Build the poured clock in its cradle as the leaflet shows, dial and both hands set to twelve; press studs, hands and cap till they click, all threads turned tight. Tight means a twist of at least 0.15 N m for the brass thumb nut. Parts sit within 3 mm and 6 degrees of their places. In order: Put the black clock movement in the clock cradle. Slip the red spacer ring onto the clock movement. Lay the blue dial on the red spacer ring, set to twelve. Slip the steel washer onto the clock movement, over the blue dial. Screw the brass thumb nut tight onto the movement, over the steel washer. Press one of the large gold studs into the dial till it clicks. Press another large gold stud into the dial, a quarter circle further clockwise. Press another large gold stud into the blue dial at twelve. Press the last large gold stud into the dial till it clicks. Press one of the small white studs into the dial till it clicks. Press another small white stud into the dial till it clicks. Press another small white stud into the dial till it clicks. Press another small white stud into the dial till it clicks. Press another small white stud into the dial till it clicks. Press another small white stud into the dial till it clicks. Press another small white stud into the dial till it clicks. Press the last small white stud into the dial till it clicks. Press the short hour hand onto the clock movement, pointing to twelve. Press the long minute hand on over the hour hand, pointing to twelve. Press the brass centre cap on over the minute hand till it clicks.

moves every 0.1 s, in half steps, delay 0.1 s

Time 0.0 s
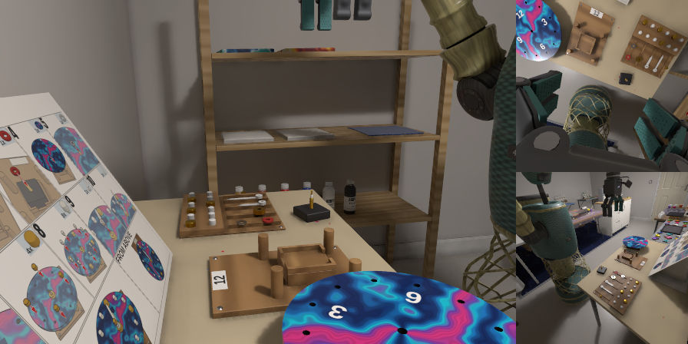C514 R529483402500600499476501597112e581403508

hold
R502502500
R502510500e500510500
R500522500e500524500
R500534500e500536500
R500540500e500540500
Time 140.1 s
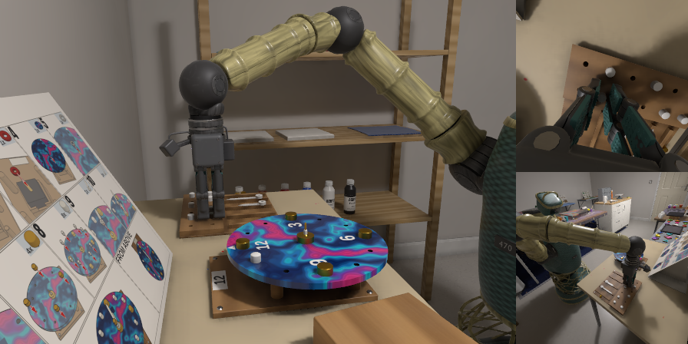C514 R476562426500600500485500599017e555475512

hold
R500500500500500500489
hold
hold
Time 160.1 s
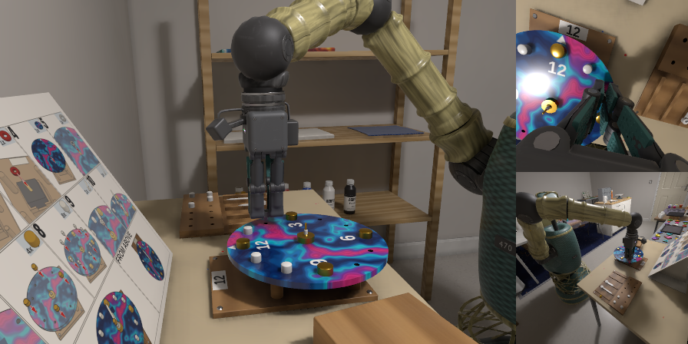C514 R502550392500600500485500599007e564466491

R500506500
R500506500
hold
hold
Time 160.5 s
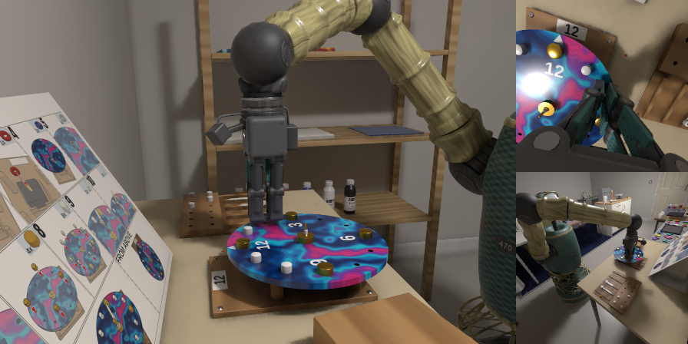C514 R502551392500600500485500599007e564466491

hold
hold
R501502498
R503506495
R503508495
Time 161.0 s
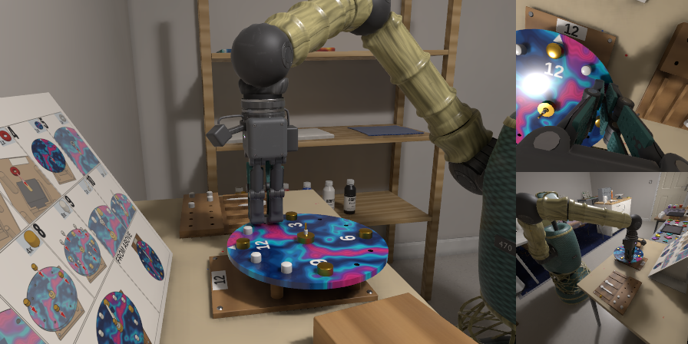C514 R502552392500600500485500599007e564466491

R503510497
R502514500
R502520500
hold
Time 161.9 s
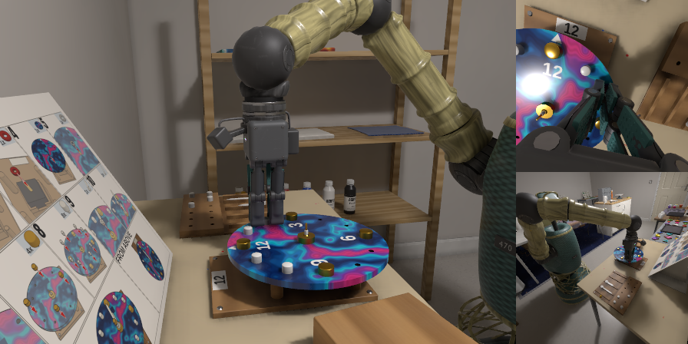C514 R503553392500600500485500599007e564466490

R500490500
hold
hold
hold
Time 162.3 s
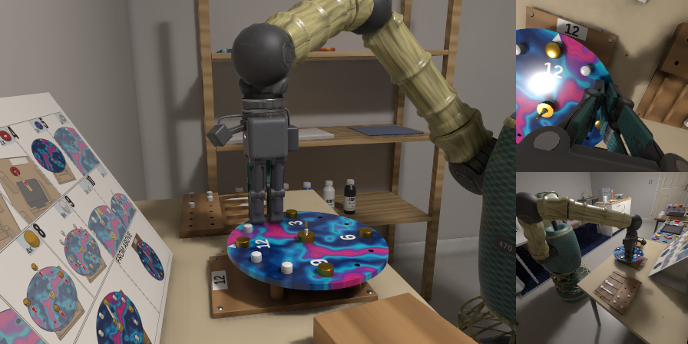C514 R503551392500600500485500599007e564466490

R500504500e493504506
R500508500500500500510
R500506500
hold
hold
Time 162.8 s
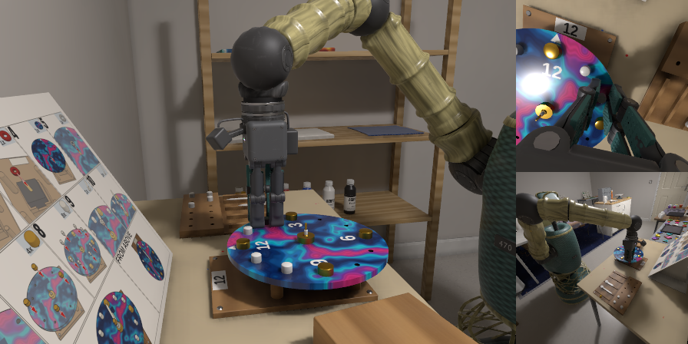C514 R502553392500600500485500599017e563466491

R500498500
R500486502
R496472507
R478464530
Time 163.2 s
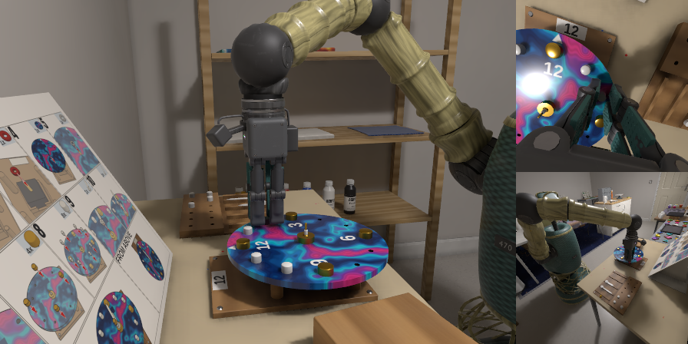C514 R502551392500600500485500599017e564466491

R457466555500500500511
R442478575e486512553
R436492585e480518556
R430504588e480520554
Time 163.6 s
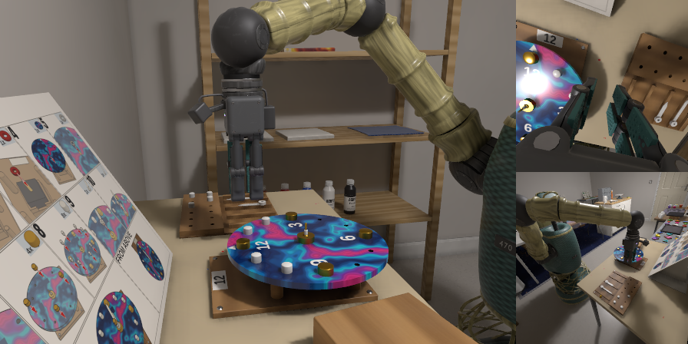C514 R493545405500600500485500599028e563466498

R432508588e481520552
R432514588e480522548
R434520587e480524546
R438526584e479526542
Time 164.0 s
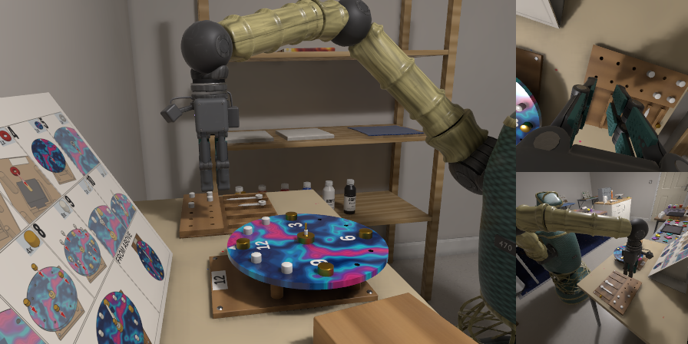C514 R478547424500600500485500599028e559471510

R441532580e480528538
R451536563e482526529
R465538545e485522522
R481532525
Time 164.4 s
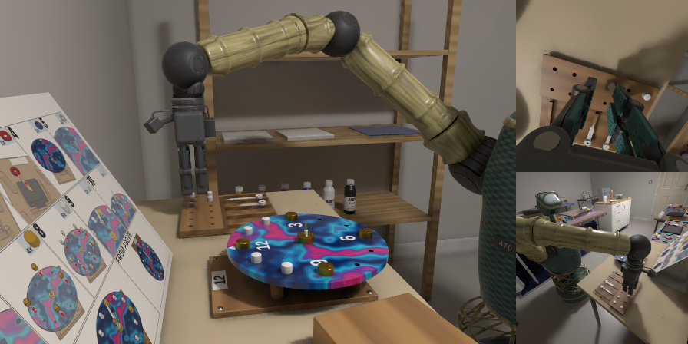C514 R466554440501600500485500599028e554477518

R493522512
R499512502
hold
hold
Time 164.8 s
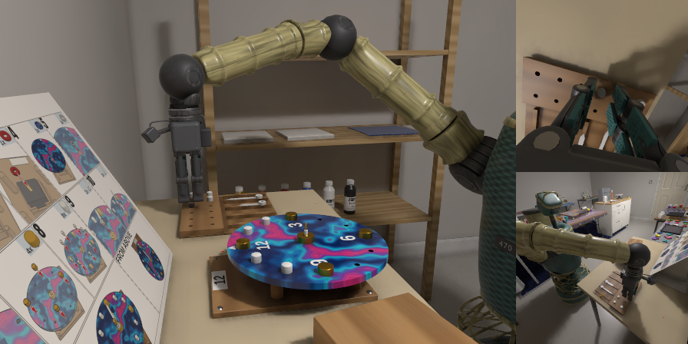C514 R464558442500600500485500599028e553479520

R500508500500500500489
R500516498
R500518498
R501514498
R502508500
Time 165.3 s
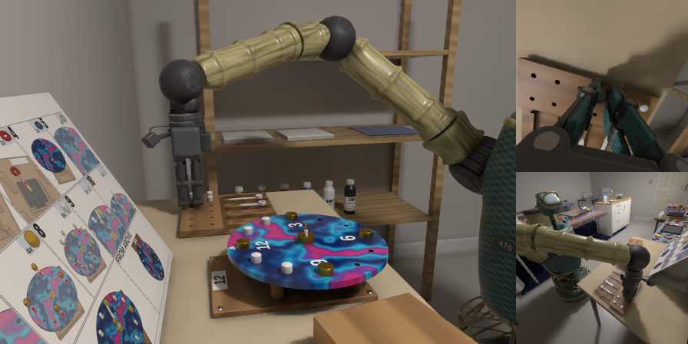C514 R464561442500600500485500599017e552480520

R500506500
hold
hold
R502498500500500500490
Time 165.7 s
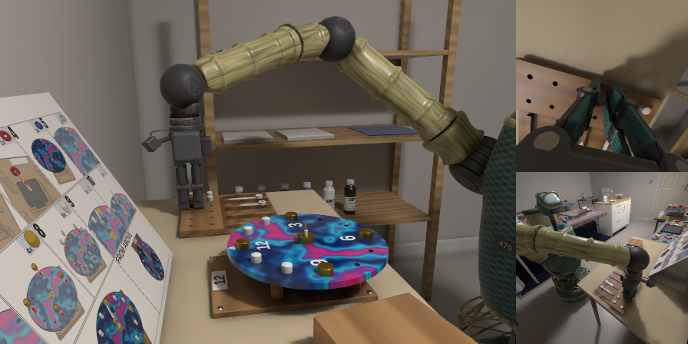C514 R464563442500600500485500599017e552480520

hold
R500498500
hold
R500498500
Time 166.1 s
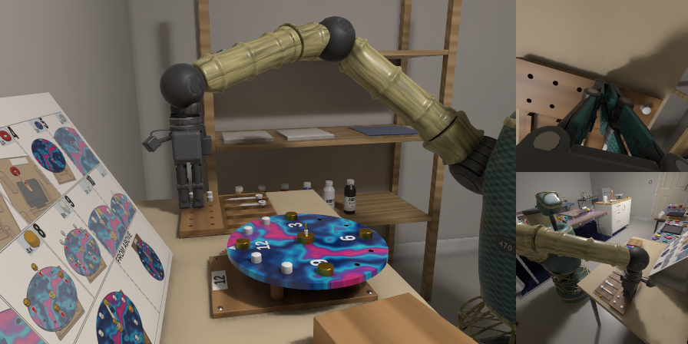C514 R464563442500600500485500599007e552480520

R501486498500500500497
R503468495
R517448477e514482491
R535438455e520474481
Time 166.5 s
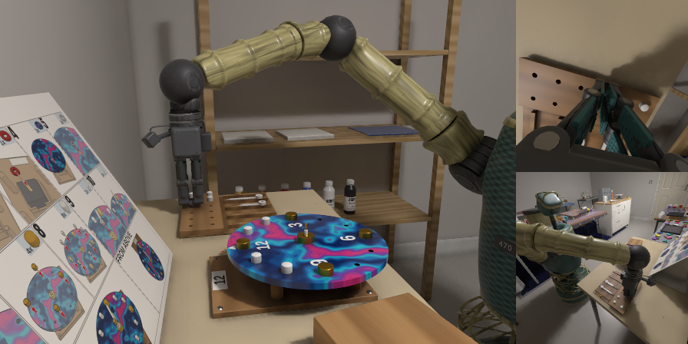C514 R464559442500600500485500599007e553479520

R550440435e524468470
R560448422e526468461
R563460418e525470457
R564466415e522472456
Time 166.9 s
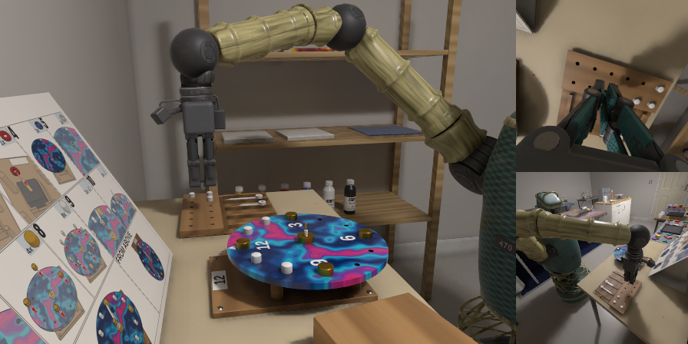C514 R474547429500600500485500599006e557473514

R566470415e522474454
R568476414e522478452
R568480412e523480449
R568482412e522482446
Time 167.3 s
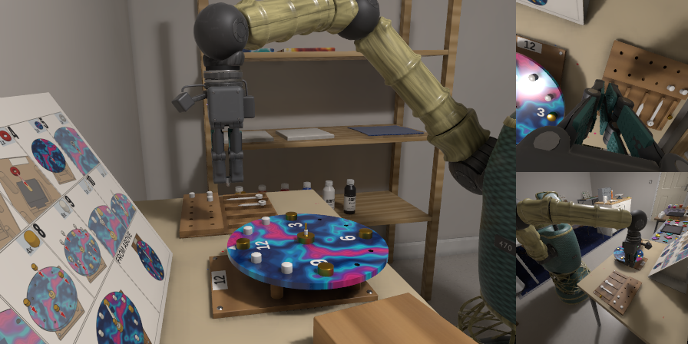C514 R488541411500600500485500599006e563467503

R569486410e520484444
R568490412e520486444
R568494412e521488442
R568498412e521490440
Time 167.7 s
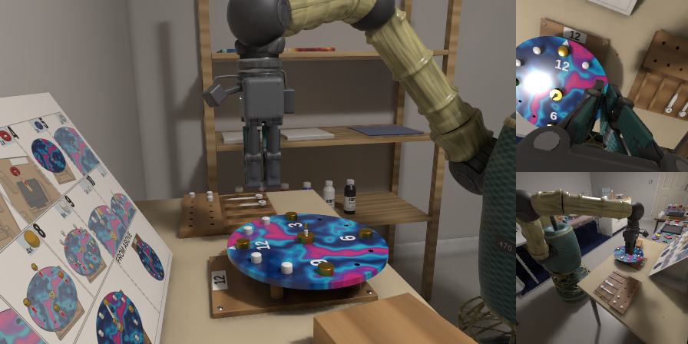C514 R503538391500600500485500599006e568463491

R569502410e520494438
R568508412e520496438
R566518415e518500438
R562526422e515504441
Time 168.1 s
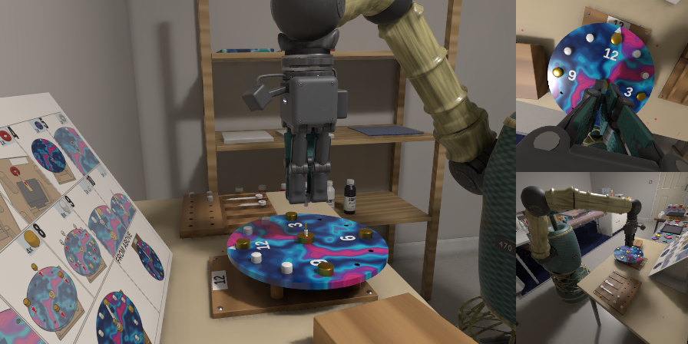C514 R518538372500600500485500599006e572461477

R547536440e509508453
R533542457e502508465
R519536477e497508480
R508524492e496506493
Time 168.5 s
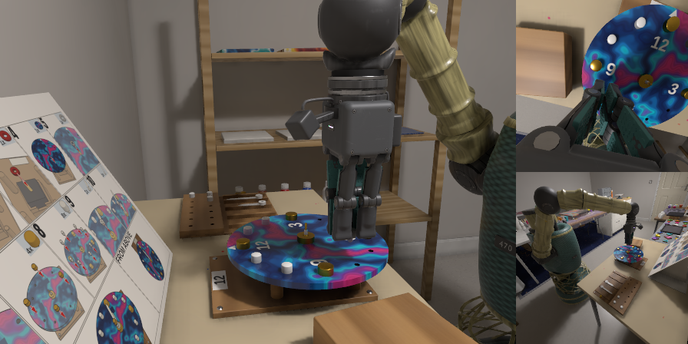C514 R529545359500600500485500599006e575463466

R502512500e498504500
Re498500500
hold
hold
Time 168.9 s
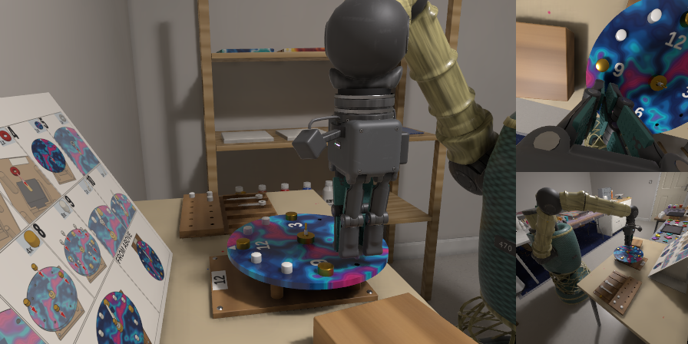C514 R530549357500600500485500599006e574463465

R500504500
R500506498
R501510498
R502510500
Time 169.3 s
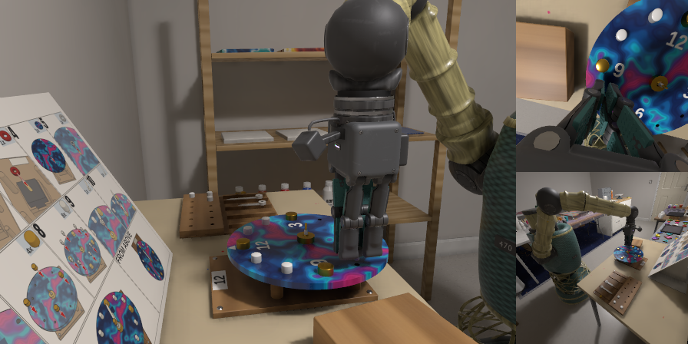C514 R530550357500600500485500599006e574464465

R500508500
R500506500
hold
hold
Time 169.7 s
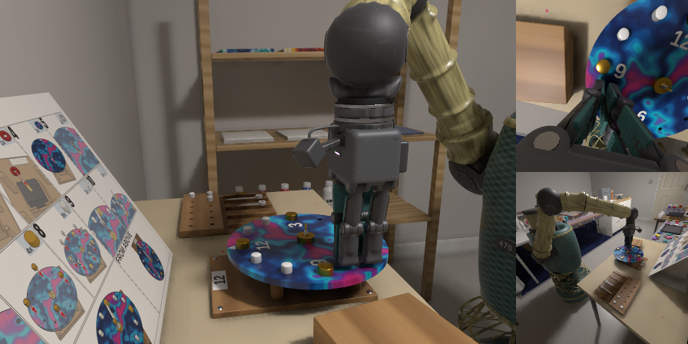C514 R530551357500600500485500599006e574464464

hold
R499502502
R497506505
R497508505
R499510502
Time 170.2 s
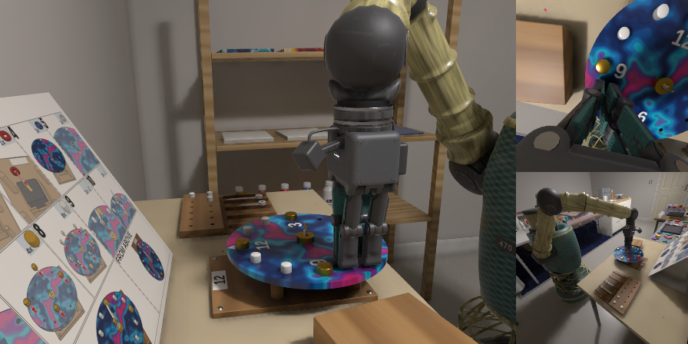C514 R530552357500600500485500599006e574464465

R499516502
R499520502
R499522502
R497518503
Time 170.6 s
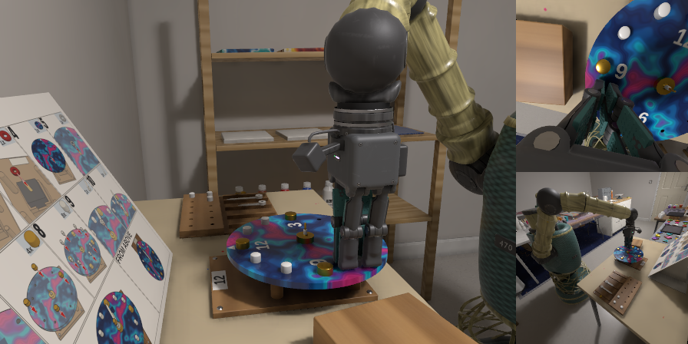C514 R530553357500600499485501599006e574464465

R498510500
R500502500e498502499
R500496500e498502500
R500492500
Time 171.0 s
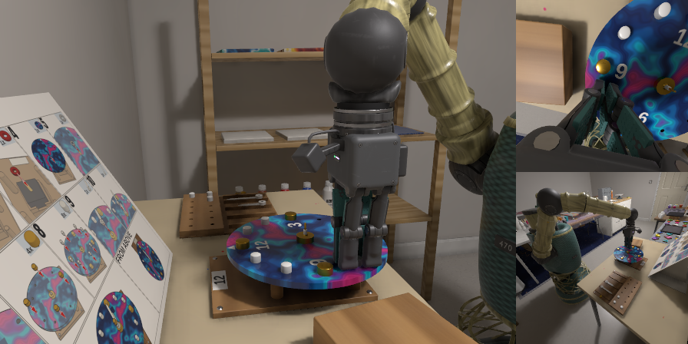C514 R530553357501600500485500599006e574464465

hold
hold
hold
R500504500
R500508500500500502511
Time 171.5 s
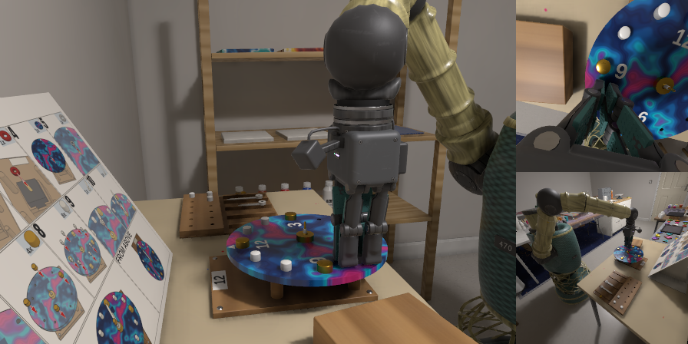C514 R530552357501600500485500599006e574464465

hold
R500502500
hold
R500500500
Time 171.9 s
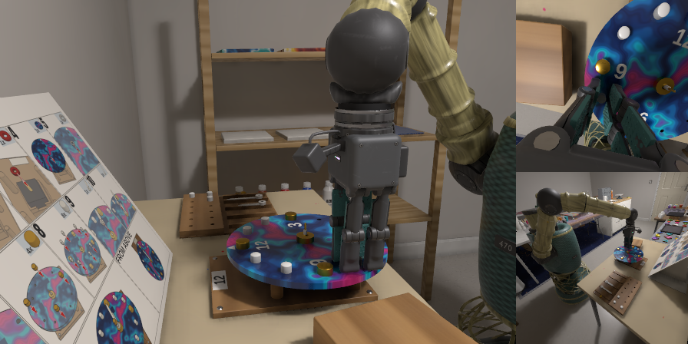C514 R530553357500600500485500599017e574464465

R500488500
R497472505
R484454526
R468450555500500500511e493488551
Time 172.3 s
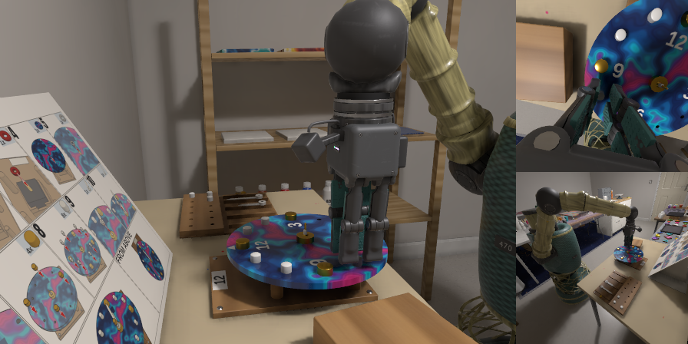C514 R529549358500600500485500599017e575463465

R453460579e485490569
R445476589e484494574
R444488593e484498574
R442494596e484500572
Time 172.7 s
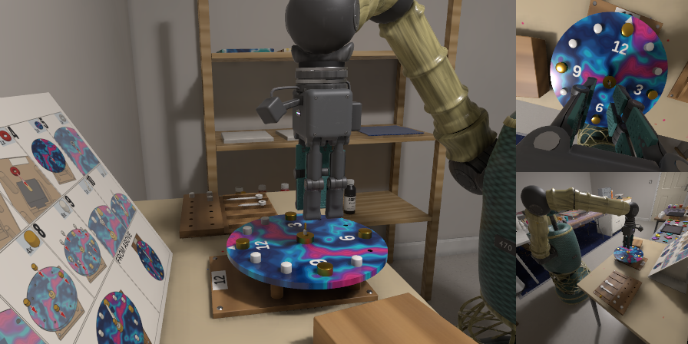C514 R519541375500600499485500599028e572461479

R443500598e484502572
R444502595e485506569
R444506595e485510567
R442508596
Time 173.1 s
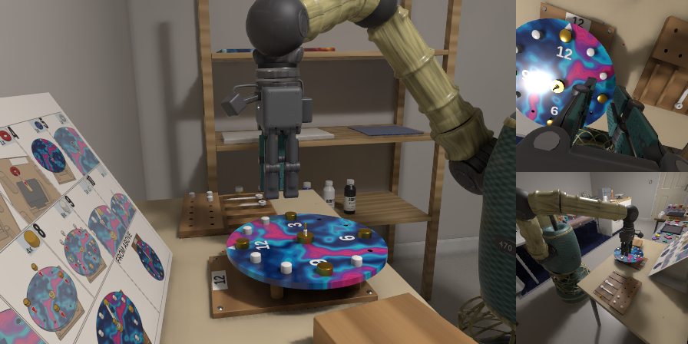C514 R506541396500600499485500599028e569462495

R442512594
R444514593e485516561
R446516593e484520561
R444518595e485520559
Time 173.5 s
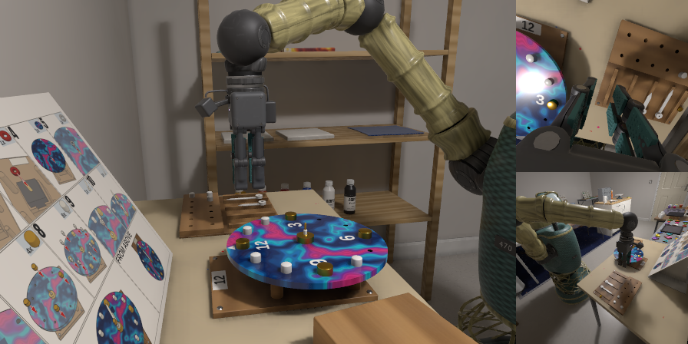C514 R494544417500600500485500599028e566464509

R444522593e484522555
R444526593e484524553
R445530591e485524551
R450530584e486524544
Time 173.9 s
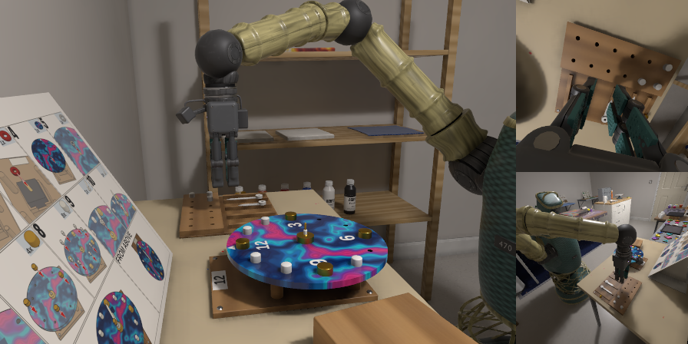C514 R481550438500600500485500599028e563469522

R460532567e488524536
R469532550
R483526531502500500500
R493518514
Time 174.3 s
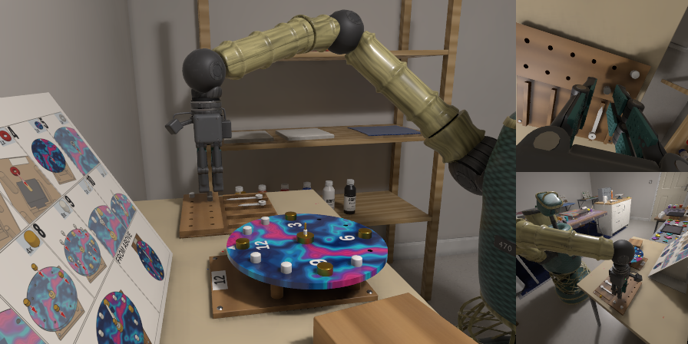C514 R473556451500600500485500599028e560475531

R499510504
hold
R500500500
hold
R500500500500500500489
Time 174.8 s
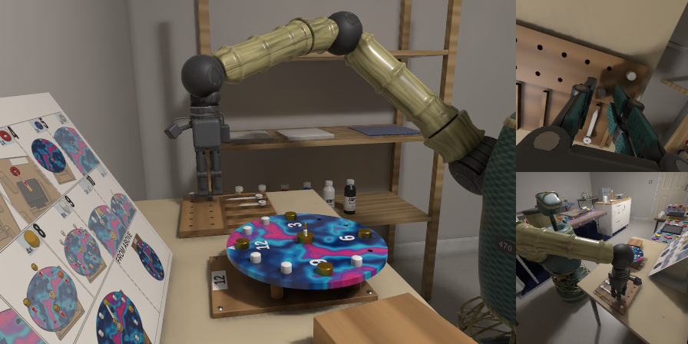C514 R473558452500600500485500599028e559476531

R500508500
R500516500
R500518498
R500514498
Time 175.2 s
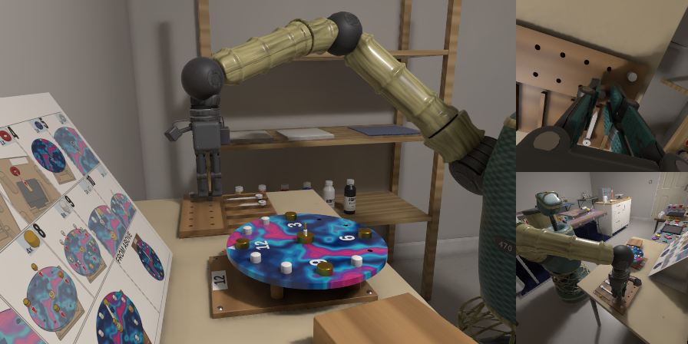C514 R472560452500600500485500599017e559476531

R502510500
R502506500
hold
R500500498500500500489
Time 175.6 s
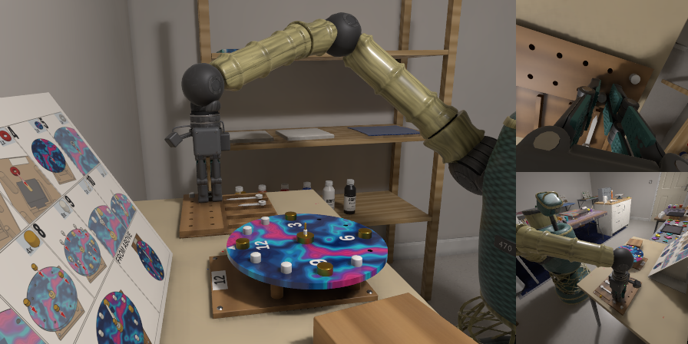C514 R472563452500600500485500599017e558476531

R500500500
hold
hold
R500498500
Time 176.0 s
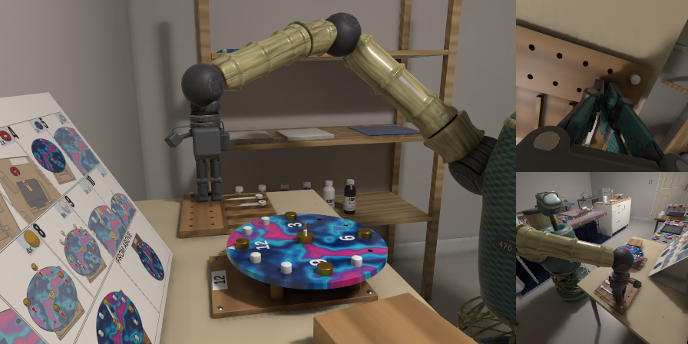C514 R472563452500600500485500599007e558476531

R501486498
R503472495
R516456482e512486497
R533446464e519478492
